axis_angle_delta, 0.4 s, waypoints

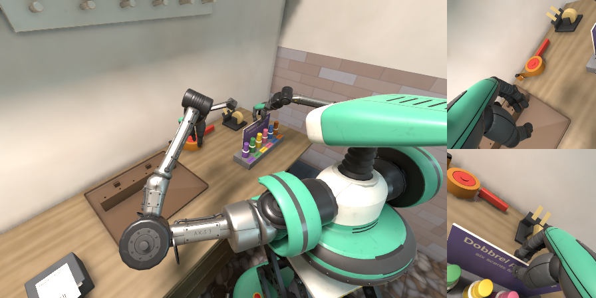R 626 -44 164, 8 3 -100, 92 39 8, 0, tips 16 37 124, 25 52 126, 7 53 126, -10 43 56, -22 42 51. L 401 326 292, 0 1 -100, -100 0 0, 25, tips 15 -27 124, 24 -67 126, 6 -67 125, -10 -40 66, -21 -39 59. Base. Camera -159 440 717, 72 -27 -63, -34 -94 2

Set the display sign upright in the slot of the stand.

right position: 0.0 0.0 0.1; gripper: 0.6; thumb: 0.0 -0.2 0.0; index: 0.0 0.3 0.0; middle: 0.0 0.4 0.0; ring: 0.0 -0.1 0.0; little: 0.0 0.0 0.0
left position: 0.0 0.0 0.0; thumb: 0.0 0.0 0.0; little: 0.0 0.0 0.0
base: 0.0 0.0 0.0
